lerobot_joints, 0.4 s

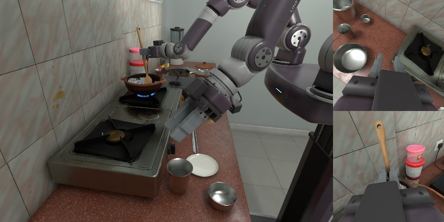R joints -10 33 42 69 46 -55 -24, 687 -212 341, 89 -44 -14, -45 -89 -1, 11. L joints 24 4 40 115 0 -24 0, 456 367 281, 64 29 -71, 42 -91 1, 34. Torso joints 871. Base. Camera 415 739 511, 14 -88 -44, -99 -17 2
{"right_j1.pos": -9.9, "right_j2.pos": 33.4, "right_j3.pos": 42.2, "right_j4.pos": 69.0, "right_j5.pos": 46.0, "right_j6.pos": -54.9, "right_j7.pos": -24.3, "right_grip.pos": 11, "left_j1.pos": 24.2, "left_j2.pos": 4.4, "left_j3.pos": 40.1, "left_j4.pos": 114.9, "left_j5.pos": 0.5, "left_j6.pos": -24.4, "left_j7.pos": 0.4, "left_grip.pos": 36, "t1.pos": 870.8, "forward.pos": 0.0, "left.pos": 0.0, "turn_left.pos": 0.0}

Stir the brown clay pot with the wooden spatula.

{"right_j1.pos": -15.8, "right_j2.pos": 57.1, "right_j3.pos": 22.8, "right_j4.pos": 48.0, "right_j5.pos": 76.2, "right_j6.pos": -60.0, "right_j7.pos": -49.8, "right_grip.pos": 0, "left_j1.pos": 24.1, "left_j2.pos": 4.3, "left_j3.pos": 40.1, "left_j4.pos": 115.0, "left_j5.pos": 0.5, "left_j6.pos": -24.5, "left_j7.pos": 0.4, "left_grip.pos": 36, "t1.pos": 870.8, "forward.pos": 0.0, "left.pos": -0.1, "turn_left.pos": 0.0}
